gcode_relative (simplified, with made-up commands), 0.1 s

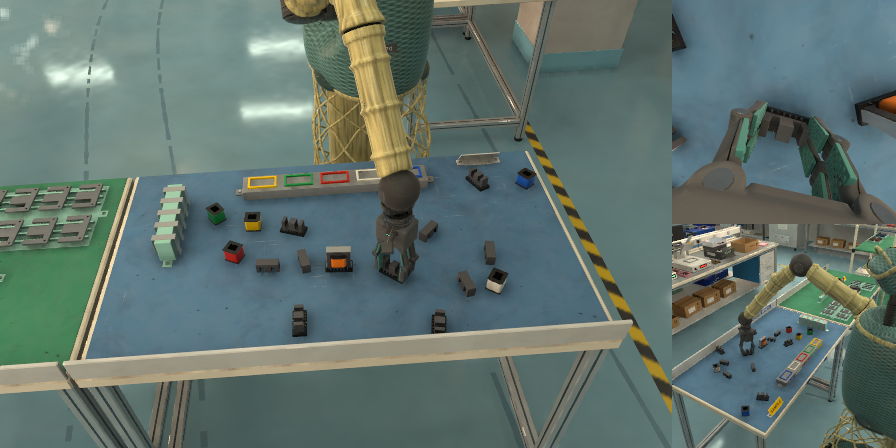R 837 -117 34, 1 -1 -100, -72 -70 0, 54. Base. Camera 1687 -350 1027, -71 8 -70, 15 99 -4

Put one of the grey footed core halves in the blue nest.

G91 G1 X-0.4 Y0.0 Z1.5 A0.0 B0.0 C0.0 S44.6
